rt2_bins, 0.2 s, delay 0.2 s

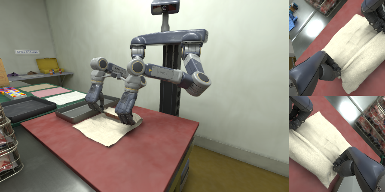R 568 -83 926, -34 -5 -94, 93 15 -35, 0, tips 14 41 124, 20 52 126, 4 46 125, -13 48 122, -28 50 110. L 568 111 921, -34 5 -94, -93 14 34, 0, tips 13 -37 125, 18 -50 125, 4 -49 126, -13 -48 122, -28 -50 110. Base. Camera 950 473 1206, -77 -56 -31, -58 81 0

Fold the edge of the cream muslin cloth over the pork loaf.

0 128 128 128 128 128 128 172 127 126 128 128 130 127 128 130 128 128 131 128 129 126 128 128 128 128 128 128 128 171 128 130 128 128 126 128 128 124 127 128 128 128 128 129 127 128 128 128
